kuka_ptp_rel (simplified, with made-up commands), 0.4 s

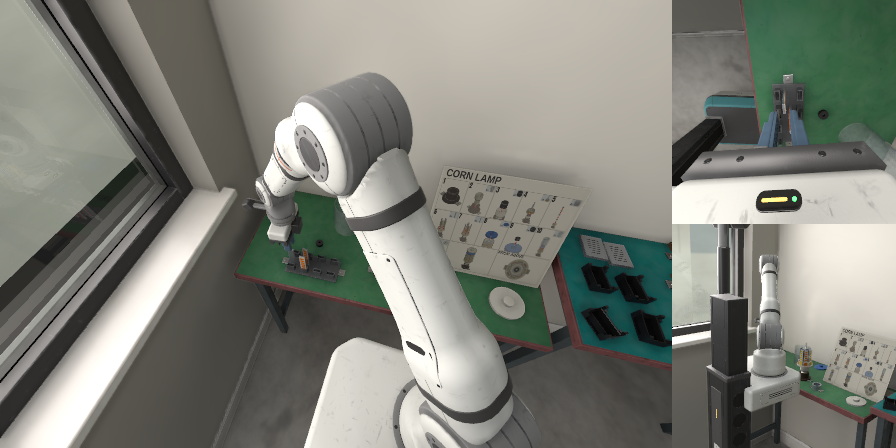R joints -54 40 104 0 37 -43, 370 432 879, -1 -1 -100, 99 12 -1, 16. Torso joints 524. Base. Camera -5 174 1547, 58 18 -80, 30 -95 0

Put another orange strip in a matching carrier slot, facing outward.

PTP_REL {A1 -0.12, A2 0.91, A3 -0.23, A4 -0.03, A5 -0.90, A6 0.47}
